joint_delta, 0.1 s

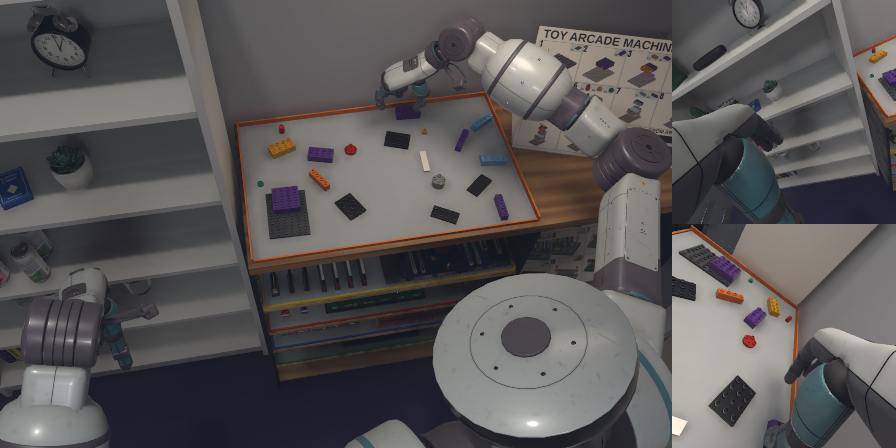R joints 125 51 -77 77 101 -66 -38, 905 -313 89, 13 -7 -99, 51 86 0, 43, tips 21 14 153, 21 102 154, 8 54 93. L joints 52 91 22 120 91 -90 31, 561 472 275, 0 0 -100, -100 0 0, 119, tips 21 14 152, 30 -130 154, 6 -130 154. Torso joints 268. Camera 28 340 1183, 49 -26 -83, -47 -88 0

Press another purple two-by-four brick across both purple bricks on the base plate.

R493481520413547462361499t500500500i500500500m500500500 L500500500500500499500500
